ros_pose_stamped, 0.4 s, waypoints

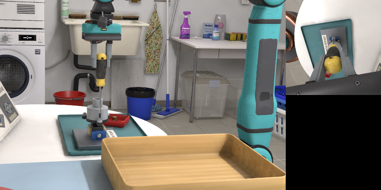R 599 9 983, -1 0 -100, 100 6 -1, 31. Camera 874 1430 1217, -27 -94 -22, -96 27 5
pose: {position: {x: 0.5993, y: 0.0090, z: 0.9830}, orientation: {x: -0.685, y: -0.728, z: 0.004, w: 0.001}}
gripper: {position: 0.0311}

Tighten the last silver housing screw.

pose: {position: {x: 0.5970, y: 0.0083, z: 0.9835}, orientation: {x: -0.236, y: -0.972, z: 0.002, w: -0.001}}
gripper: {position: 0.0229}
